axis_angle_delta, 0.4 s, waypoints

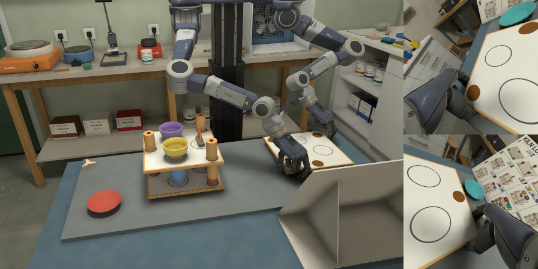R 571 60 27, 1 -2 -100, 72 69 -1, 51, tips 6 13 124, 21 81 125, 6 76 125, -10 40 66, -21 39 60. L 377 259 27, -1 1 -100, -70 -72 0, 50, tips 5 -13 124, 21 -80 125, 7 -76 125, -10 -40 66, -21 -39 60. Base. Camera 1369 -365 649, -87 13 -48, 17 98 -3

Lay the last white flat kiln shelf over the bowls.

right position: -1.1 0.8 1.0; rotation: 0.69 0.49 0.53 1.2; gripper: 3.0; thumb: 1.0 2.7 -0.4; index: 0.2 -1.4 -0.1; middle: 0.0 -1.1 -0.3; ring: 0.0 0.0 -0.3; little: 0.0 0.0 -0.3
left position: 0.7 -1.1 1.1; rotation: -0.54 -0.48 -0.69 1.5; gripper: 2.9; thumb: 1.1 -2.6 -0.4; index: 0.1 1.3 -0.1; middle: -0.1 1.1 -0.3; ring: 0.0 0.0 -0.3; little: 0.0 0.0 -0.3
